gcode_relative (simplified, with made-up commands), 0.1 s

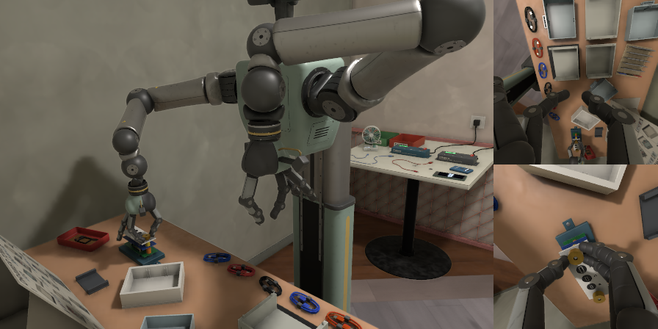R 463 -237 93, -2 -1 -100, 97 -24 -1, 17, tips 0 -18 144, 23 14 144, 0 17 147, -23 82 144. L 414 323 345, 1 1 -100, 100 0 1, 18, tips 0 18 145, 23 -103 129, 0 -17 147, -23 -103 129. Base. Camera 814 805 645, -57 -76 -30, -79 61 -5

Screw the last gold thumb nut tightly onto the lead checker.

T1 G91 G1 X0.0 Y0.0 Z0.0 A0.0 B0.0 C0.0 S2.1
T2 G91 G1 X0.0 Y0.0 Z0.0 A0.0 B0.0 C0.0 S18.3
